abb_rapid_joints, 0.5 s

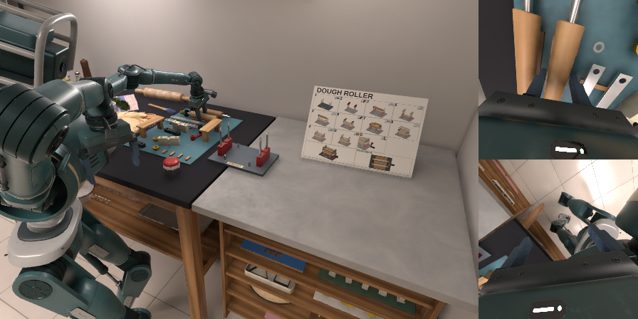R joints 152 40 -104 140 -38 76 -36, 199 -120 1133, 0 -1 -100, -84 -54 1, 110. L joints 99 64 -116 52 -83 68 -53, 509 628 932, 13 17 -98, -63 -74 -21, 45. Torso joints 404. Base. Camera 365 -841 1573, 19 83 -52, 97 -22 0
T_ROB_R: MoveAbsJ [152.0,40.0,-104.3,140.0,-37.7,76.4,-35.6], vmax, fine, tool0;
T_ROB_R: g_MoveTo 110.0;
T_ROB_L: MoveAbsJ [98.7,64.2,-116.4,52.0,-83.2,68.0,-52.5], vmax, fine, tool0;
T_ROB_L: g_MoveTo 45.1;
Set_torso [404.2];
Set_base [0.0,0.0,0.0];

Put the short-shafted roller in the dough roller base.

T_ROB_L: MoveAbsJ [98.5,63.9,-116.3,51.4,-82.9,68.3,-52.9], vmax, fine, tool0;
T_ROB_L: g_MoveTo 0.3;
